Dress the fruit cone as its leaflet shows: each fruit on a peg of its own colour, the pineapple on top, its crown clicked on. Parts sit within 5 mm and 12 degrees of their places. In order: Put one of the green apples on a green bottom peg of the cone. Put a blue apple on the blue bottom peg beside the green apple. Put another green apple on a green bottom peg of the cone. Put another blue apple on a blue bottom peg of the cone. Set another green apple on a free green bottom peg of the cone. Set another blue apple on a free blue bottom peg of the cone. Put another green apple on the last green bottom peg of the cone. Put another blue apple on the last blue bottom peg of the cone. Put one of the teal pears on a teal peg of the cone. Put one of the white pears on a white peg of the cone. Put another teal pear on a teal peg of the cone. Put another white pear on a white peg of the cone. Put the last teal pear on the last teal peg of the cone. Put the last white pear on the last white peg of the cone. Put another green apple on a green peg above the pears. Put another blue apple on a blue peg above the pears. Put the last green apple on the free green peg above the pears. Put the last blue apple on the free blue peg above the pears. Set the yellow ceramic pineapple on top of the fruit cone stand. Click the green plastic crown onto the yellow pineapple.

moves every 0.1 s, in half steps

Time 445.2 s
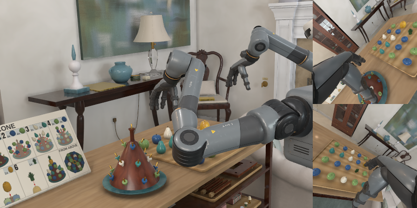C513 R590576660501600500448500585096t517487622i529606624m506607625r482607621e684563655 L508584598501600500552500415096t517513622i529394623m506393625r482393621e521590503

R500502500 L500502500
R500498500 L500498500
R500490500e498484501 L500490500e499484502
R499478498e500472500 L500478500e500470500
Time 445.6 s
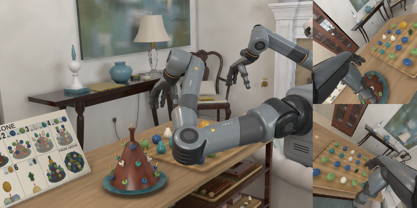C513 R590574661501600500448500585096t517487622i529606624m506607625r482607621e684562655 L508583598501600500552500415096t517513622i529394623m506393625r482393621e521589503

R501466498e500460500 L502466499e500460500
R502458499e499452498 L501458498e499452502
R500448500e496448499 L500448500e497446505
R500450500e496450499 L500450500e497448505
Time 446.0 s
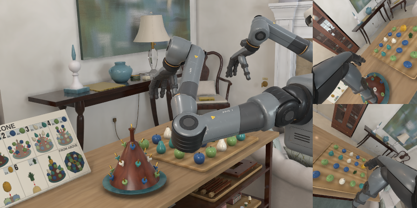C513 R590563660501600500448500585096t517487622i529606624m506607625r482607621e684552655 L508571598501600500552500415096t517513622i529394623m506393625r482393621e521579504

R500454500e498450499 L500456500e499450502
R502460499e500454500 L502460499e498452501
R502460499e498456501 L502460499e499454502
R500462500e498454501 L500460500e499454502
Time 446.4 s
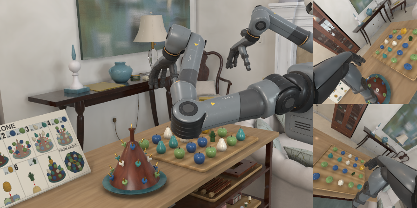C513 R590553660501600500448500585096t517487622i529606624m506607625r482607621e683543655 L508562598501600500552500415096t517513622i529394623m506393625r482393621e520570504

R500458500e498452499 L500458500e499452502
R500462500e499456498 L499464498e501456502
R500462500e498456501 L499462498e498456501
R500460500e498454501 L500460500e499454502
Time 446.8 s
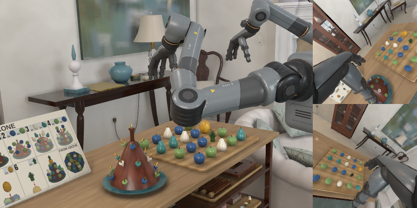C513 R590544660501600500448500585096t517487622i529606624m506607625r482607621e683533655 L508553598501600500552500415096t517513622i529394623m506393625r482393621e521560504

R500458500e498452501 L500458500e499452502
R500458500e500452500 L500458500e499450502
R502462499e500454500 L502462499e500452500
R502470499e502458499 L502470499e501458498
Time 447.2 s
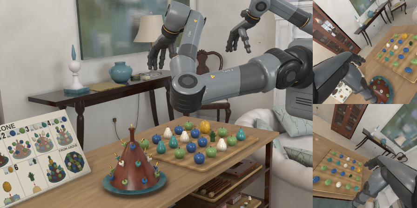C513 R590535660501600500448500585096t517487622i529606624m506607625r482607621e684524655 L508543598501600500552500415096t517513622i529394623m506393625r482393621e521551504

R500482500e500470500 L500482500e499472498
R500494500
hold
hold
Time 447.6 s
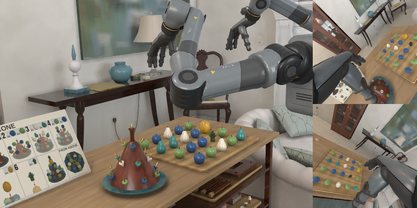C513 R590533660501600500448500585096t517487622i529606624m506607625r482607621e684520655 L508542598501600500552500415096t517513622i529394623m506393625r482393621e521548503

hold
hold
B500500499
B500500492
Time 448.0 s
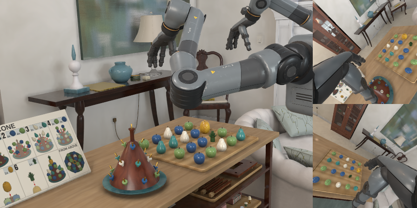C513 R590533660501600500448500585096t517487622i529606624m506607625r482607621e684520655 L508542598501600500552500415096t517513622i529394623m506393625r482393621e521548503

B500500479
B500500463
R505502503 L505500505 B500500449
R507502504 B500500439
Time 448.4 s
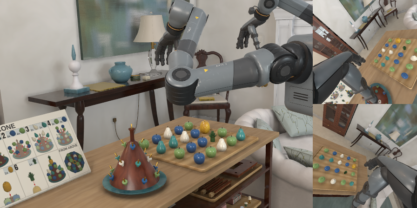C513 R605533666501600500458500591096t517487622i529606624m506607625r482607621e695520651 L516542614501600500542500409096t517513622i529394623m506393625r482393621e518548516

B500500432
L502502501 B500500429
R501500498 B500500428
B500500430
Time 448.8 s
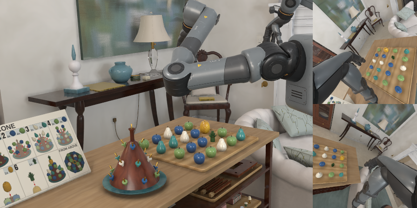C513 R635533672501600500479500598096t517487622i529606623m506607625r482607621e719520638 L537542641501600500521500402096t517513622i529394623m506393625r482393621e517547544

B500500436
R500502500 B500500445
B500500457
L497502497 B500500471
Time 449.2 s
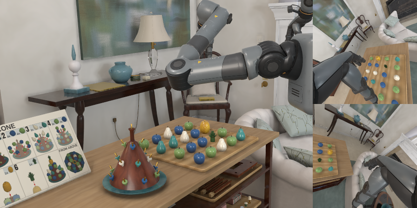C513 R657533673500600500494500600096t517487622i529606624m506607625r482607621e735520624 L555542657500600500506499400096t517513622i529394623m506393625r482393621e520547566

L495502495 B500500486
R493502498 L493502496 B504500497
B514500501
B527500501
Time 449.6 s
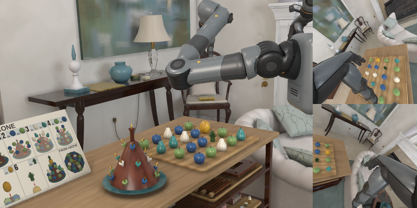C513 R658532674501600501496499600096t517487622i529606624m506607625r482607621e737520625 L555541660501600500504500400096t517513622i529394623m506393625r482393621e521548571

B539500501
B548500500
B555500500
B558500500
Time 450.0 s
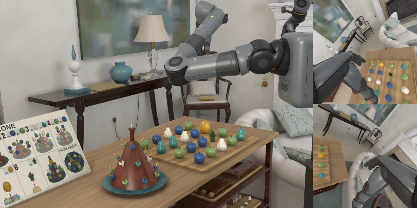C513 R657533698501600500496500600096t517487622i529606624m506607625r482607621e736520645 L555542683501600500504500400096t517513622i529394623m506393625r482393621e520548591

B557500500
B553500500
B546500500
B536500500
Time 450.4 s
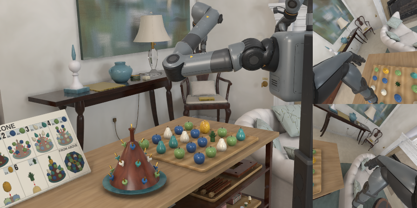C513 R656534719501600500495500600096t517487622i529606624m506607625r482607621e735520668 L553542704501600499505499400096t517513622i529394623m506393625r482393621e519548614

B524500500
B511500500
hold
hold
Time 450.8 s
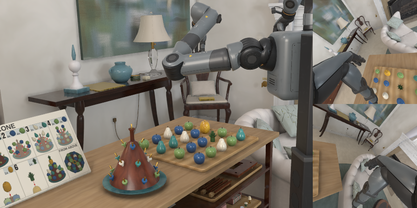C513 R655534725501600500495500600096t517487622i529606623m506607625r482607621e735520675 L553542710501600499504499400096t517513622i529394623m506393625r482393621e518547621

R500498494
hold
hold
hold
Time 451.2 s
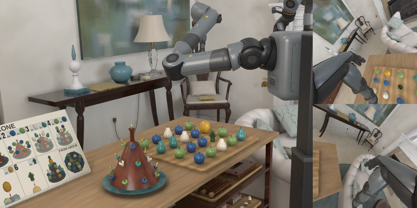C513 R655533725501600500496500600096t517487622i529606623m506607625r482607621e735520675 L553542710501600500505499400096t517513622i529394623m506393625r482393621e518548621

hold
hold
hold
Lr500505501
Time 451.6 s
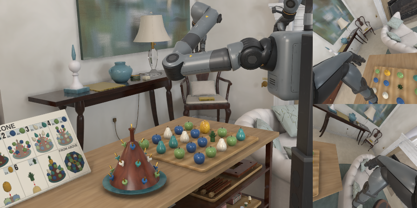C513 R655533724501600500495500600096t517487622i529606623m506607625r482607621e735520675 L553542709501600500505500400096t517513622i529394623m506393625r482393621e518548621

Lr502527499
Lr505559478
Lr504558453
Lr502533450
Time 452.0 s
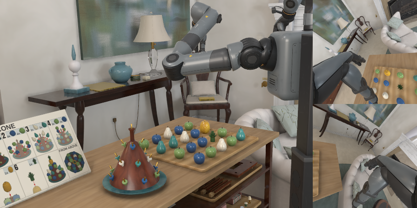C513 R655533725501600500495500600096t517487622i529606623m506607625r482607621e735520675 L553542709501600500505500400096t517513622i529394623m506393625r487458587e518548621

Lr500508469
Lr500500490
Lr500500497
L495510497t500496501i500504501m500504500r500500498
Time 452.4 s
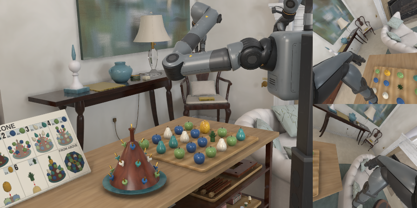C513 R655533725501600500496500600096t517487622i529606623m506607625r482607621e735520675 L553542709501600500505500400096t517513622i529394624m506393625r487460568e518548621

L482530488t500490502i499509501m500510500
L468552479t500490501i499511501m500512500
L455572470t500488500i499512500m500512500
L446584467500502500500t500488500i499511500m500512500
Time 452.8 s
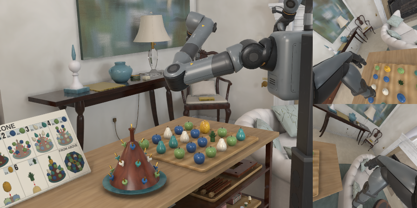C513 R655533725501600500495500600096t517487622i529606623m506607625r482607621e735520675 L545554705501600500504500400074t517499623i528409625m506408625r487460567e519557613

L444588467t500492501i500504500m500504500
L446588467t500497500m500501500
L449588464t500497500i500501500m500501500
L454588460t500485499i499508500m500508499r500500498
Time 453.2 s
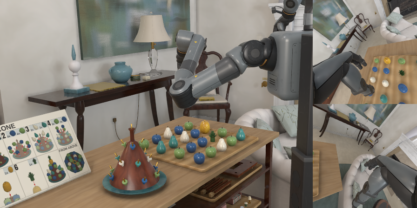C513 R655533725501600500495500600096t517487622i529606623m506607625r482607621e735520675 L533574697501600500504500400063t517492624i527412625m506412625r487460567e525571598

L460590457t500499500i500503500m500503500r500500501
L466590455r500500501
L471590452r500500501
L476592446500502500500
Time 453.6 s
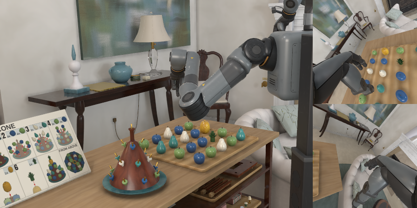C513 R655533725501600500495500600096t517487622i529606623m506607625r482607621e735520675 L525593686501600500504500400060t517491624i527415625m506414625r487460567e533579582

L483592442i500499500
L489590441
L495588439
L498588438
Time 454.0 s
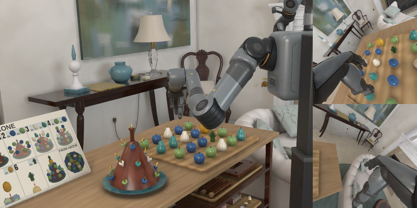C513 R655533725501600500495500600096t517487622i529606623m506607625r482607621e735520675 L523612673501600500503500400061t517492624i527414625m506414625r487460567e545583567

L502588437
L502588437
L501588440
L501582448
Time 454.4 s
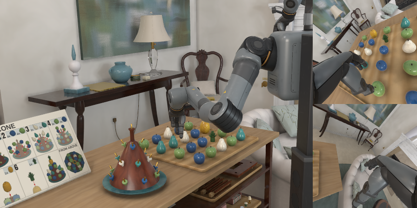C513 R655533724501600500495500600096t517487622i529606623m506607625r482607621e735520675 L523631659500600500503500400061t517492624i527414625m506414625r487460567e556583555

L500566469
L499546490
L499526498500502500500
L500512500
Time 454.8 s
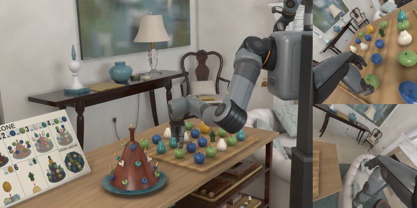C513 R655533725501600500495500600096t517487622i529606623m506607625r482607621e735520675 L523640656500600500503500400061t517492624i527414625m506414625r487460567e560583554

hold
hold
L495528495501498502500t500499500i500501500m500502500
L490552492501496502500t500496500i500504500m500505500
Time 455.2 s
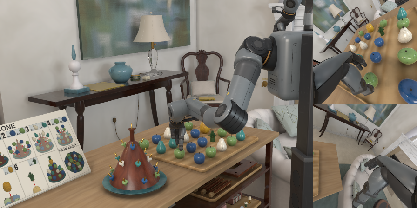C513 R655533724501600500496500600096t517487622i529606623m506607625r482607621e735520675 L522644655500600500503500400060t517492624i527415625m506415625r487460567e560584554

L492556494
L496542499t500496500i500504500m500505500
L498524501t500496500i500505500m500505500
Li500505500m500505500
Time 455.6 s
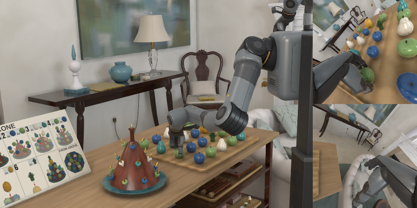C513 R655533725501600500496500600096t517487622i529606623m506607625r482607621e735520675 L521651655500600500504500400049t517487624i527421625m506422625r487460567e562586555

Lt500496500i500505500m500505500
Lt500501500i500505500m500502500
L500502500i500502500m500499500
Lt500494499i500502499m500503499r500500499
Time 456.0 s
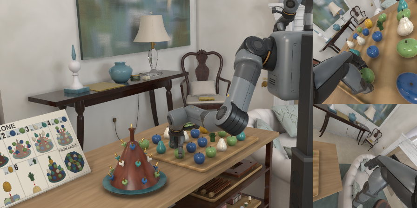C513 R655533725501600500496500600096t517487622i529606623m506607625r482607621e735520675 L521651655499600500504500400047t517488624i526424625m506423625r487460567e562586555

Lt501486498i500504499m500506498r500500497
Lt501482498i500507499m500508498
Lt501484498r500500497
Lt501484498i499509499m500509498r500500497
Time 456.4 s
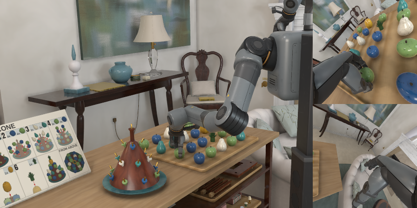C513 R655533725501600500496500600096t517487622i529606623m506607625r482607621e735520675 L521651655499600500504500400043t517484624i526424625m506424624r487460563e562586555

L497488497498500501500r500500497
L489466490497496503500r500500497
L469454477491490506500
L446456460482484509500r500499497
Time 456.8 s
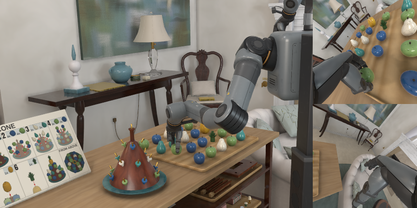C513 R655533725501600500495500600096t517487622i529606623m506607625r482607621e735520675 L518645653497600497508497400043t517485624i526424625m506425624r487460560e561584553

L429462448476478512500
L422466446476476512500
L422466446476476512500r500499498
L423466444477476514500
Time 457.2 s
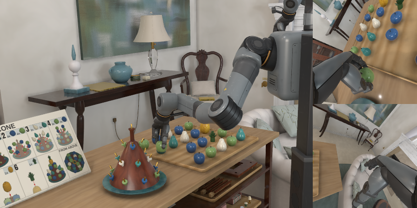C513 R655533725501600500495500600096t517487622i529606623m506607625r482607621e735520675 L499635639489596476528480406043t517485624i526424625m506425624r487458557e556580553

L423466444475476515500
L426468445474476513500
L439482456480480511500
L463504468486486510500
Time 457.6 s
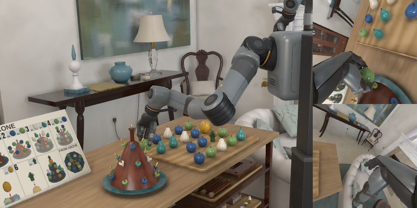C513 R655533725501600500495500600096t517487622i529606623m506607625r482607621e735520675 L484629628486590459545469416043t517485624i526424625m506425624r487458556e550576554

L483514482489490507500
L496512491
L499506498
hold
hold
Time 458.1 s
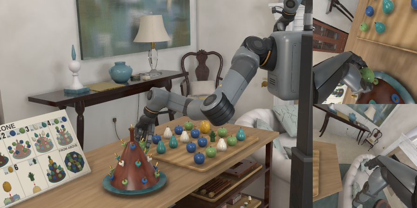C513 R655533725501600500496500600096t517487622i529606623m506607625r482607621e735520675 L483631626486588455548467419043t517485624i526424625m506425624r487458556e550576554

hold
hold
hold
L502504499
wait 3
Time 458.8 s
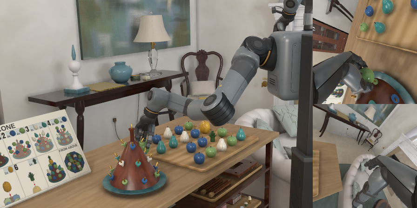C513 R655533725501600500495500600096t517487622i529606623m506607625r482607621e735520675 L483631626486588455548467419043t517485624i526424625m506425624r487458556e550576554

L499516490498500501500
L499530482
L497532482
L496528486
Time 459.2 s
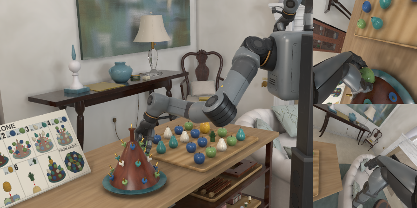C513 R655533724501600500495500600096t517487622i529606623m506607625r482607621e735520675 L482637622485588454548466419043t517485624i526424625m506425624r487458556e551577554

L496526486
L497522490
L498514494
hold
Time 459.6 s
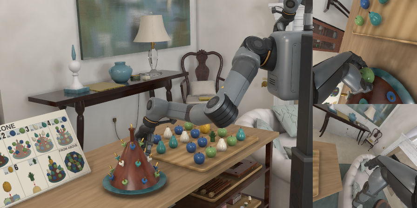C513 R655533725501600500495500600096t517487622i529606623m506607625r482607621e735520675 L482640621485588455548466419043t517485624i526424625m506425624r487458556e552578553

hold
L500502500500498500500t500488498i500506499m500506499r500499500
Lt500496500i500502500m500502500r500499500
L500502500501498502500t500501500i500499500m500499500r500501500
L500502500501496502500t500501500i500499500r500501500
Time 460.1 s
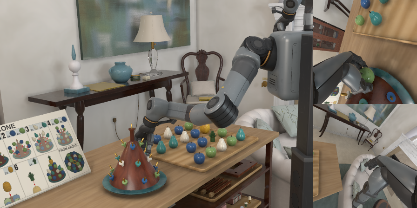C513 R655533725501600500496500600096t517487622i529606623m506607625r482607621e735520675 L482640621485588454549467420045t517486624i526424625m506424625r486457556e553578553

L500500500501496502500t500501500i500498500m500498500
L501498502t500502500i500498500m500498500
L503494503t500505500i501494500m500494500r500500502
L504488507t500506500i501492500m500492500r500501505
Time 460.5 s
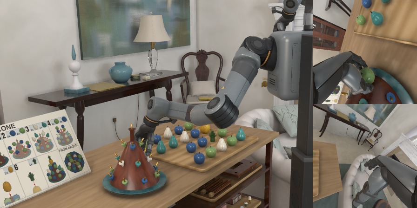C513 R655533725501600500496500600096t517487622i529606623m506607625r482607621e735520675 L482639621486588454551467421051t517489624i527420625m506421625r487458557e553578554

L510480514501502498500r500502506
L522474519503502497500t500502500r500501506
L549476522510498497500r500500505
L581482524516490498500
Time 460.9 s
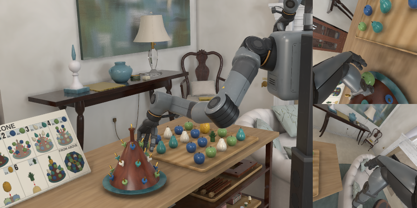C513 R655533725501600500496500600096t517487622i529606623m506607625r482607621e735520675 L488634625487590458550469419062t517493624i527414625m506415625r487460564e554578552

L597492524520486497500r500500502
L603500523522484496500
L604506520524484496500
L603508521524484496500
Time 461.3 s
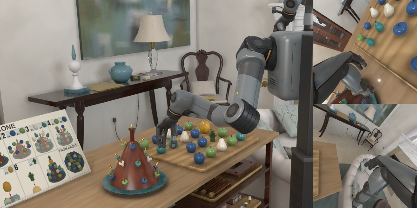C513 R655533725501600500496500600096t517487622i529606623m506607625r482607621e735520675 L510633630493596472559481421062t517493624i527414625m506414625r487460566e571582547

L603508521522484496500e582498481
L603508521522486496500e558474468
L603510521524486496500e542458462
L596514518524484496500e535456466
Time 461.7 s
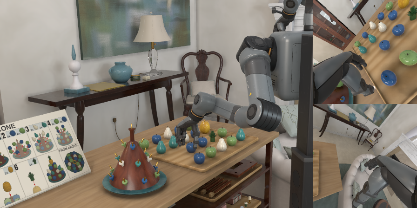C513 R655533725501600500496500600096t517487622i529606623m506607625r482607621e735520675 L530634635496599486567492426062t517493624i527414625m506414625r487460566e586579541

L565526512519488495500e521468478
L530536505514492496500e507482488
L511528501508494498500e494488493
L502516499e488490493
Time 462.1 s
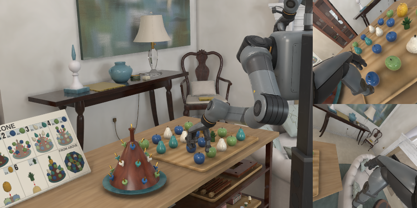C513 R655533725501600500495500600096t517487622i529606623m506607625r482607621e735520675 L543640637499600499573500432062t517493624i527414625m506414625r487460566e589574538

hold
hold
hold
L501526502t500495500i500505500m500505500e485500500
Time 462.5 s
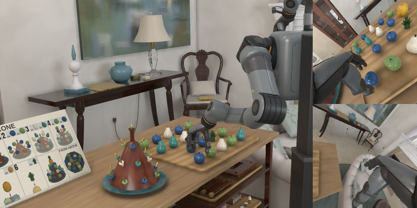C513 R655533724501600500496500600096t517487622i529606623m506607625r482607621e735520675 L543640637499600499573500432062t517493624i527414625m506414625r487460566e588574538

L501550502e476504504
L501552502i500505500m500505500e485508506
L500542500t500496500i500505500m500505500
L500524500t500496500i500505500m500505500
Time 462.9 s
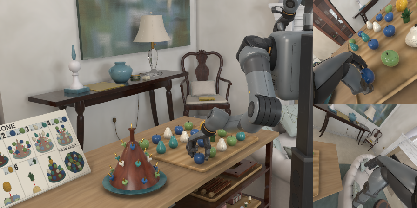C513 R655533725501600500496500600096t517487622i529606623m506607625r482607621e735520675 L543650637500600499573500432051t517488624i527420625m506421625r487460566e585576539

Lt500496500i500505500m500505500
Lt500496500i500505500m500505500
Lt500499500i500501500m500501500
Lt500493499i500502499m500502499
